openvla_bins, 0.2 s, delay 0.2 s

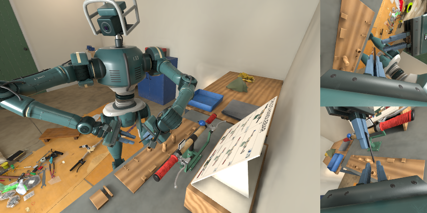R -132 157 690, 86 37 34, -12 81 -58, 17. L -62 139 672, -49 46 74, -69 -72 -1, 4. Base. Camera 656, 0 -87 -49

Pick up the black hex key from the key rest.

119 124 124 128 128 128 40 139 107 131 113 119 82 1 128 128 128
